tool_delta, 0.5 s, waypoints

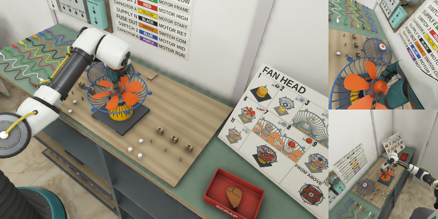R -158 568 659, 0 100 -1, -17 1 99, 26, tips 14 26 124, 25 66 126, 6 67 126, -10 42 56, -22 42 51. Base. Camera 731, 1 72 69, 100 -1 0

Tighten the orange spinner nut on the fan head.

R499500498499500604485t503518495i498492498m500490497r501499501l500500500 B500500500
